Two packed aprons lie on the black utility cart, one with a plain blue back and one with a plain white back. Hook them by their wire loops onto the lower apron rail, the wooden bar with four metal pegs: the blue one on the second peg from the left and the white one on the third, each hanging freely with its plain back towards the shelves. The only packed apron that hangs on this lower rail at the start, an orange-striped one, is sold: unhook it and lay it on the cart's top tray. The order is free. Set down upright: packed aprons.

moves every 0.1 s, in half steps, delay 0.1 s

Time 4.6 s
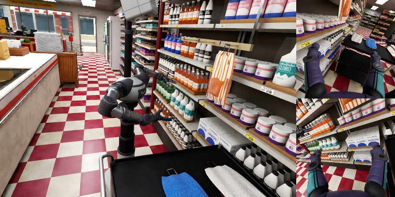C522 R538621476584511553546538420083t500450596i508549597m492549597e452593444 L562601615555507417419483444083t500550596i508451597m492451597e485583643

R425586340507588550500e391514523
R394584345505586554500e393504534
R364578354504584556500e399490542 Le499500498
R343562370501582556500e408476547
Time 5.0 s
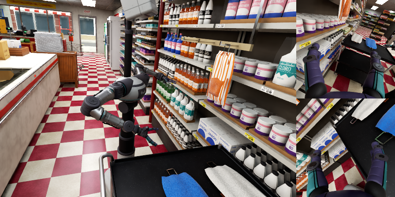C522 R516640441589546495472545415083t500450596i508549597m492549597e429594451 L562601615555507417419483444083t500550596i508451597m492451597e485583643

R329544392499576556500e423462551 Le500500500
R327524413498570551500e436454552
R336508432495562548500e451454548
R353494452495552541500e463456544
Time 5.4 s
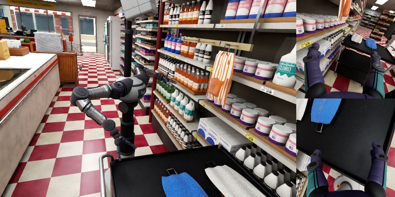C522 R474646419546575453416519449083t500450596i508549597m492549597e414585462 L562601615555507417419483444083t500550596i508451597m492451597e485583643

R376484469495544534500e474460539
R403480479496534528500
R432484488495524521500
R462490493497512512500
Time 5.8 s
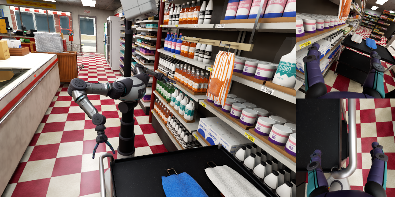C522 R455643415521580443405502468083t500450596i508549597m492549597e410578469 L562601615555507417419483444083t500550596i508451597m492451597e485583643

R486496498
hold
hold
hold
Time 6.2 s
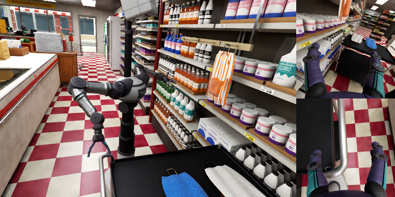C522 R453642415518580443405500470083t500450596i508549597m492549597e410578470 L562601615555507417419483444083t500550596i508451597m492451597e485583643

hold
R507514490t500502500i500498500m500498500 L514480495494494499500t500498500i500502500m500502500
R513530481500502500500t500505500i500495500m500495500 L531458492488488497500t500495500i500505500m500505500
R516538474t500508500i500492500m500492500 L547440486482482493500t500492500i500508500m500508500
